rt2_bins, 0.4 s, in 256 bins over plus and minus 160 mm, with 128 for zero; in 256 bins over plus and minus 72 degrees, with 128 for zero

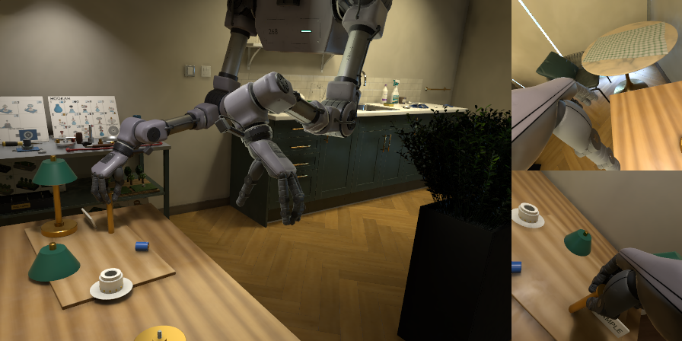R 532 -297 882, 1 0 -100, 100 -1 1, 9, tips 15 33 124, 21 55 125, 5 59 125, -11 40 66, -27 38 59. L 535 282 1017, 19 -4 -98, 8 -100 5, 96, tips 15 12 123, 26 -105 124, 5 -106 125, -16 -106 122, -40 -102 103. Base. Camera 1124 721 1303, -75 -60 -27, -63 77 5

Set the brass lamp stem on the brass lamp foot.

0 128 128 138 128 128 128 255 129 129 128 128 126 128 128 126 127 128 128 126 128 128 126 128 128 128 128 128 128 0 128 128 128 128 128 128 128 128 128 128 128 128 128 128 128 128 128 128
